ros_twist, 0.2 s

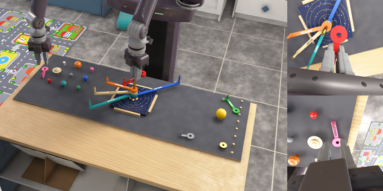R 421 -410 82, 0 0 -100, 27 -96 0, 25. L 482 74 183, 0 0 -100, 47 88 1, 11. Base. Camera 1633 442 1156, -72 -20 -67, -31 95 5

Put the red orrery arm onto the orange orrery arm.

right_twist: {linear: {x: 0.000, y: 0.000, z: 0.000}, angular: {x: 0.00, y: 0.00, z: 0.00}}
right_gripper: {position: 0.025}
left_twist: {linear: {x: -0.003, y: -0.028, z: -0.005}, angular: {x: 0.00, y: 0.00, z: 0.00}}
left_gripper: {position: 0.000}
cmd_vel: {linear: {x: 0.000, y: 0.000}, angular: {z: 0.00}}
